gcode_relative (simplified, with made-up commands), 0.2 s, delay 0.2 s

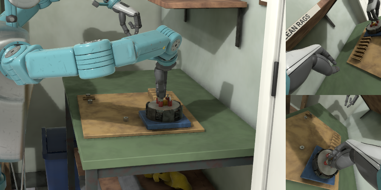R 548 -313 115, -1 -1 -100, 49 87 -1, 4, tips 13 38 124, 24 57 125, 6 57 125. L 640 114 235, 13 -12 -98, -73 66 -18, 1, tips 16 -35 124, 16 -59 125, 7 -43 74. Base. Camera -153 -1614 561, 42 86 -29, 90 -44 1

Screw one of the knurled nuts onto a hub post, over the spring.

T1 G91 G1 X-0.4 Y0.0 Z-0.1 A0.0 B0.2 C-18.8 S7.5
T1 M100 (thumb) 0.3 -1.3 0.0
T2 G91 G1 X0.0 Y0.0 Z0.0 A0.0 B0.0 C0.0 S1.4
